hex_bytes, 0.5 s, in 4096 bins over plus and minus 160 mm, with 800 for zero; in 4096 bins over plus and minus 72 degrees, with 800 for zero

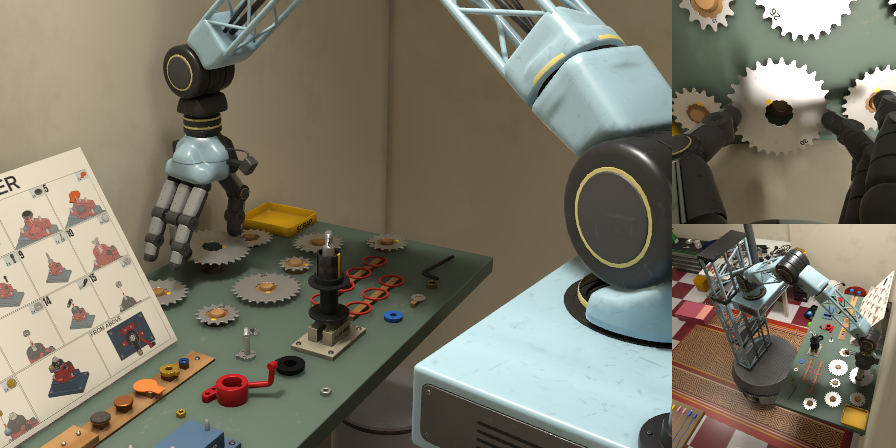R -209 556 1379, 0 100 1, -59 1 -80, 91, tips 0 -61 176, 30 103 173, 0 54 178, -30 100 175. Camera 618, 0 36 93, 100 0 0

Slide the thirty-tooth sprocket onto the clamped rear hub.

87F82171D7FC80781C7EE8008008008007C881A800800800800800800
